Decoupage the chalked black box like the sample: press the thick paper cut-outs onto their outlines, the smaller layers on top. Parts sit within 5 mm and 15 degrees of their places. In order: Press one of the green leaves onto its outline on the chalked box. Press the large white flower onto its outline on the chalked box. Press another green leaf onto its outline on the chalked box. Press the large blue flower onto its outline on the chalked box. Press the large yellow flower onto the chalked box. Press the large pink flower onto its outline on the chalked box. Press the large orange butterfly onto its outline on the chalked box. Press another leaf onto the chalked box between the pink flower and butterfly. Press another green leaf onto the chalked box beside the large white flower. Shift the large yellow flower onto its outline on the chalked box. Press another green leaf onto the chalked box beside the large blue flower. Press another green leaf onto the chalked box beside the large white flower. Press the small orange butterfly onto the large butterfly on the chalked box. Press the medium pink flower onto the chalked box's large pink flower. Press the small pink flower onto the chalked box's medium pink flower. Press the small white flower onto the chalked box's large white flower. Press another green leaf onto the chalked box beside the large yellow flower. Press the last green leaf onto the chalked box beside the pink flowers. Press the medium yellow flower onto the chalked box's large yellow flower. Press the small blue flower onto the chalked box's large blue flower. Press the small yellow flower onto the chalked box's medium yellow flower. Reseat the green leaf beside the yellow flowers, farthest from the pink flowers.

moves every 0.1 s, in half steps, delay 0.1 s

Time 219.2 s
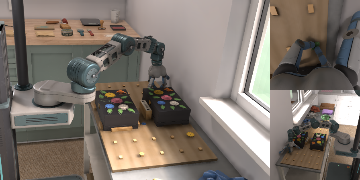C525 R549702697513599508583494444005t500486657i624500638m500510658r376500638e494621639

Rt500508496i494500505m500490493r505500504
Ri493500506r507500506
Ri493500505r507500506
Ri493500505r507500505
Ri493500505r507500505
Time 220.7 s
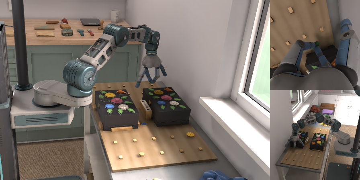C525 R536683684510599506560499420002t500489657i605500652m500510657r393500651e486606627

R427470415500564512500t500505498i496500502m500492496r504500502
R425476413498564511500t500506497i495500503m500490495r507500504
R424482411498560511500i495500502
R424488411498558511500i496500502r505500503
R424494411497552509500r503500501
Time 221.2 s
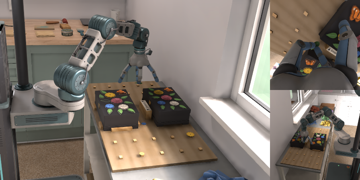C525 R516676661504600503507502400002t500489657i600500655m500510657r400500655e472593607

R422498412495542507500e440470433
R422500412497526505500e434474432
R422502412499514504500
R422504412
R423506414
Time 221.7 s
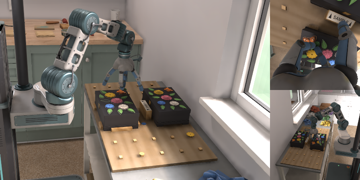C525 R495676637501600501479501402002t500489656i598500655m500510657r402500655e454584587

R430506423
R442506433
R457506450
R470506467
R485506480t500503498m500494496
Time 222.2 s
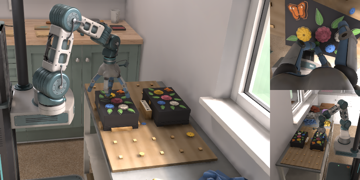C525 R480677620500600501479501402002t500489656i598500656m500510657r402500655e438577573

R494504491t500502499i504500498m500496498r496500498
Ri508500496r492500496
Ri509500495r491500495
Ri508500496r492500496
R500500500
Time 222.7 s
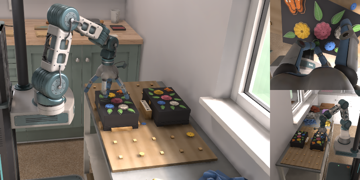C525 R478678618500600500479500402002t500489657i605500652m500510657r395500652e436577571

R498502500i504500498r496500498
R496512501500494500500
R494522499500490500500i504500497
R494524499i504500497
R496520501
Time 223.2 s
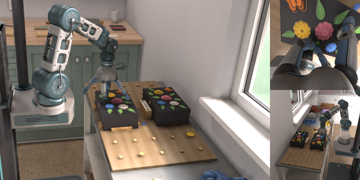C525 R477681618500600500483500401002t500489657i611500648m500510657r390500649e437577572

Ri501500499
hold
R502502500i499500501
Ri497500502m500496498
Rt500503499m500495497r502500501
Ri498500501m500494497r503500502
Rt500504498i496500502r505500503
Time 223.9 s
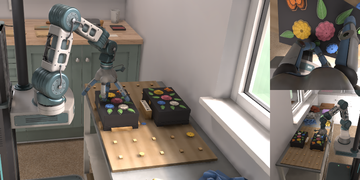C525 R477683618500600500484500401001t500489656i611500649m500509656r390500649e438577573

Rt500503498i495500503m500495497r505500503
Rt500502499i495500503m500496498r503500501
Rt500501500i499500501m500497499r499500499
Ri502500499m500498499r496500498
Rt500499500i506500496m500500499r492500495
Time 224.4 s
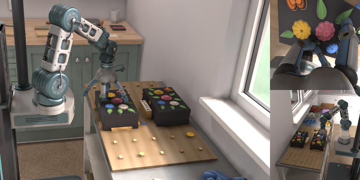C525 R477683618500600500484500401001t500489657i606500651m500509657r395500652e438577573

Rt500497500i512500491m500504500r488500492
Rt500496501i514500490m500506501r486500490
Rt500495502i512500490m500507502r488500490
Rt500495502
Rt500493501m500506501
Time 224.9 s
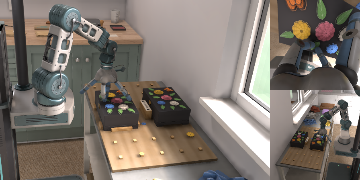C525 R477683618500600500484500401009t500486657i622500640m500514657r378500640e438578573

Rt500494500m500504500
Rt500496500i501500499
Rt500499500m500501500
Rt500498500m500503500
Rt500499500
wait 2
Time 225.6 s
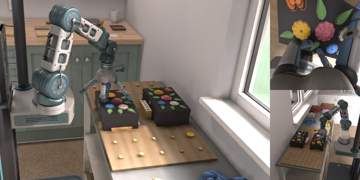C525 R477683618500600500484500401023t500479658i624500638m500520658r376500639e438578573

hold
R500494500
R499488496498500500500
R500486486496500501500
R498490478496500501500
R498498476496500501500
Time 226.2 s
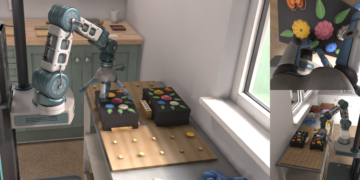C525 R477681616500600499484499401024t500479658i624500638m500521658r376500639e437577572

R499506482496500501500
R500512490
R499512496
R500508500
hold
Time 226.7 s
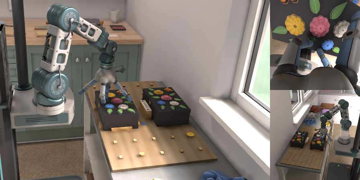C525 R477682613499600497484497401023t500479657i624500638m500521658r376500639e436577571

R500506498498500500500t500498501
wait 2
R504488497
R511472494t500491501m500506500
R542468487t500491500m500508500
R575476475t500494500
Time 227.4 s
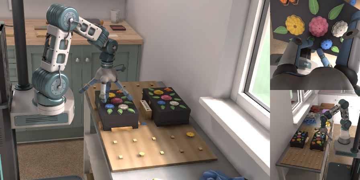C525 R478680612499600497484497401027t500476658i624500638m500522658r376500639e436577570

R600484465
R611486459
R617488458
R619492458e567526511
R616496456
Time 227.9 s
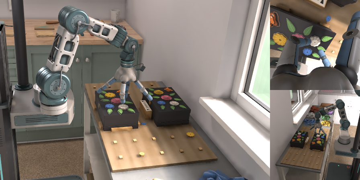C525 R503675603499600497484496401040t500470658i624500638m500529658r376500638e448579572

R614500452500498498500
R614508452502484498500
R613516450503464495500
R607526449505440493500
R603534450507418491500
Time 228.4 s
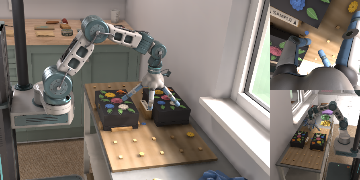C525 R534676590499600498496498400040t500470658i624500638m500529658r376500638e469587572

R595542451507408491500e565550477
R590546454506404489500e564560473
R590554458506404487500e564564473
R591558464506408485500e562570473
R586554479504424485500
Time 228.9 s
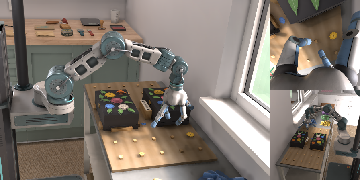C525 R560687577505600506571501429040t500470658i624500638m500529658r376500638e488602566

R574544494502444488500
R555530513501466492500
R536516522499484496500
R519506519
R510502511500500498500
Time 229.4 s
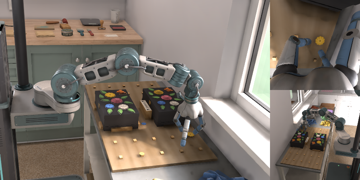C525 R577697576509599511594495467040t500470658i624500638m500529658r376500638e502616566

hold
hold
hold
R506506509
R509510515
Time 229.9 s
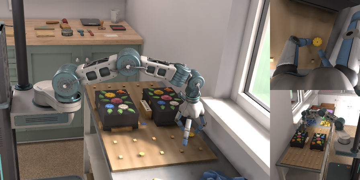C525 R578697578509599511594495467040t500470658i624500638m500529658r376500638e502616567

R509512515502500498500
R506512509
R503518504500502500500
R503522504
R502514502
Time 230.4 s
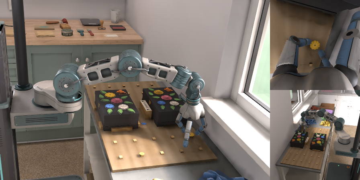C525 R580701581510599511594494467040t500470658i624500638m500529658r376500638e504618568

hold
hold
Rt500506500m500495500
hold
Rt500506500m500495500
Rt500506500m500495500
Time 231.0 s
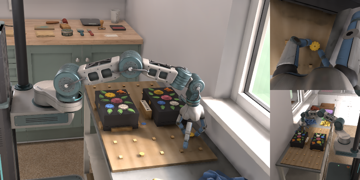C525 R580702581510599511594494467033t500475658i624500638m500526658r376500638e505619569

Rt500506500m500495500
Rt500506500m500495500
Rt500502499m500498499
Rt500504498i499500501m500493497r501500501
R500502500t500506496i496500504m500489494r504500504
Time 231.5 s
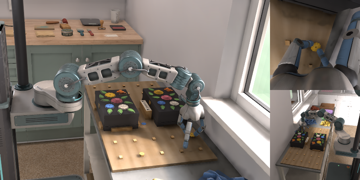C525 R580702581510599511594494467023t500481658i624500638m500523658r376500638e504619569

Rt500507496i493500506m500488494r507500506
Rt500504498i493500506m500491496r507500506
Ri493500506r507500506
Ri493500505r507500505
Ri493500505r507500505
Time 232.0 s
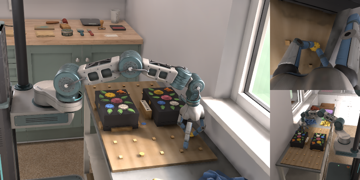C525 R580702581510599511594494467016t500484656i617500645m500519656r384500645e505619569

Ri494500504
R500500500i493500505r506500504
R495486495
R490468488
R477446473i501500499r503500502
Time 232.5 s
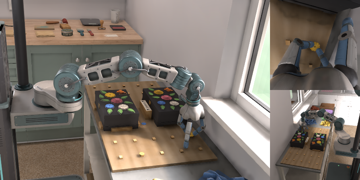C525 R580701580510599511594494467016t500483656i607500651m500519656r392500651e504619568

R464432466e459460470
R449416486
R440410516i498500501
R427422547i496500502r499500499
R417442561
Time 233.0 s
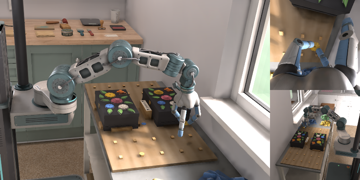C525 R569682577511599511594494466016t500483656i607500651m500519656r395500653e492605564

R408460568i496500502
R404474571499500504500i496500502r502500501
R401484572497500507500i495500502r504500502
R401492572495500507500e433472523
R400496570495500505500i496500502r504500502
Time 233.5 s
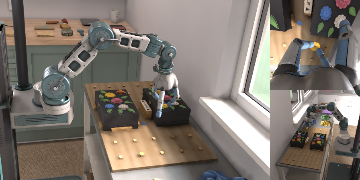C525 R545672594509599510594495466016t500483656i601500654m500518656r396500653e472590569

R398498568495500505500
R398502568495502507500r503500502
R400504566495502507500
R400504566495500507500
R397506564495500507500r500500499
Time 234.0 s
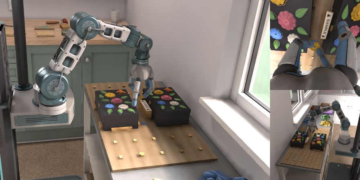C525 R518672612505600505594497465016t500483656i597500656m500518656r400500655e455584575

R397508562495500507500
R399510560497500505500
R410512554497502505500r502500501
R423512546
R445512534
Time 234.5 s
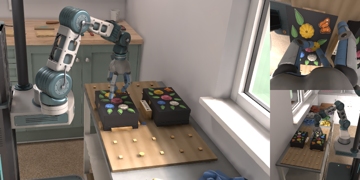C525 R491674628502600501594499465016t500483656i597500656m500518656r401500655e446580579

R463512520e503492506
R481510509
R495508505
hold
hold
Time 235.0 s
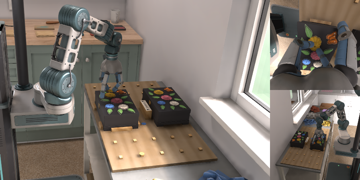C525 R482677634501600500593499464016t500483656i597500656m500518656r403500656e445579581

hold
R500500500
R500502500
R500512502498508500500
R501522504498516502500
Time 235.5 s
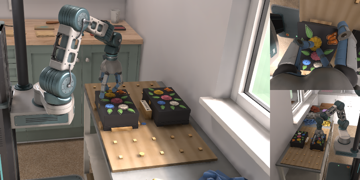C525 R482678634501600500593500464016t500483656i597500656m500518656r403500656e445579581

R501524504
R500518500500504500500
R500510498
hold
R500504500
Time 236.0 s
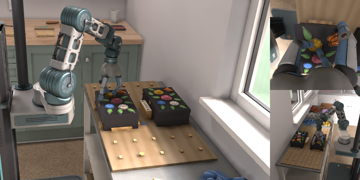C525 R482682634500600500591500458016t500483656i597500656m500518656r403500656e447580583

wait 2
Rt500503499m500495498
Rt500502499i503500498m500497498r497500498
Rt500501500i507500496m500498499r493500497
Ri508500496m500499500r492500496
Rt500499500i511500494m500499500r489500494
Rt500495501i514500491m500503501r487500491
Rt500493501i514500490m500505501r483500487
Rt500492502i514500490m500506502
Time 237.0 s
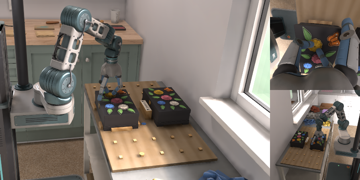C525 R482682634500600500591500458016t500483656i609500650m500518656r391500650e447580583

Rt500492502i510500492m500507502r491500493
Rt500491502m500510503
Rm500511503r497500498
Rt500498500i501500499m500512503
Rt500501499
